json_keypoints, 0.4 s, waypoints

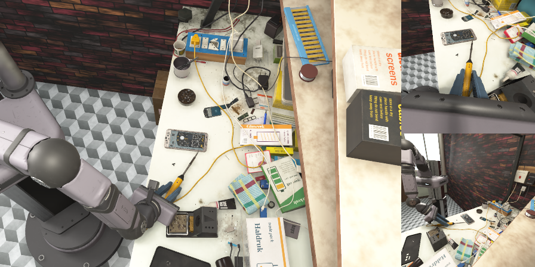R 347 358 18, -26 62 -74, 93 38 -1, 22. Camera 664 167 1165, -33 29 -90, 61 79 4
{"arm": {"points": [378.4, 283.3, 106.8, 327.8, 349.9, 18.3, 366.9, 365.8, 17.9]}}

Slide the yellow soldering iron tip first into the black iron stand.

{"arm": {"points": [376.2, 282.7, 119.5, 338.2, 354.3, 30.5, 357.0, 361.3, 30.3]}}
